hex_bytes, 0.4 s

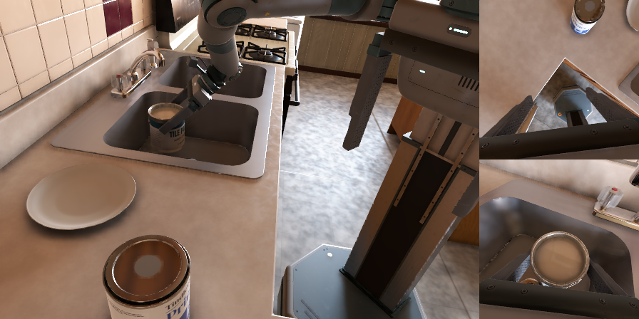R -185 501 909, -71 70 -11, -15 0 99, 110. L 209 198 298, 0 100 0, -61 0 79, 128. Camera 1386, 6 57 82, 99 -10 0

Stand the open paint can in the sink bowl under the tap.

7588D892B7EF7FE81B4007FF8057FF800800800000
